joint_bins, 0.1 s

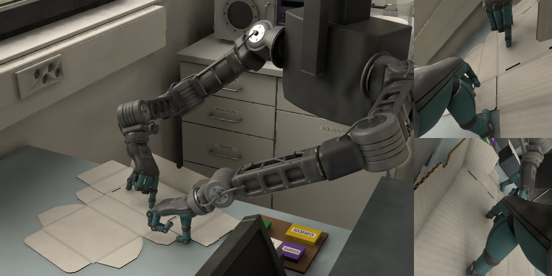R joints 35 38 -34 98 71 -71 -62, 574 -169 12, 34 -3 -94, 3 100 -1, 70, tips 13 -10 122, 15 107 123, 6 44 74, -10 40 66. L joints 90 31 -114 87 88 -15 -6, 625 24 5, 23 -13 -96, -46 86 -23, 31, tips 15 -14 108, 16 -78 108, 6 -43 75, -10 -40 66. Torso joints 270. Base. Camera 1294 1047 859, -55 -71 -43, -79 62 -1

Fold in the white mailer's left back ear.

128 128 128 128 128 128 128 147 128 128 128 128 128 128 128 128 128 128 128 128 123 132 133 130 137 135 114 76 128 127 128 128 128 128 128 128 128 128 128 128 128 128 128 128
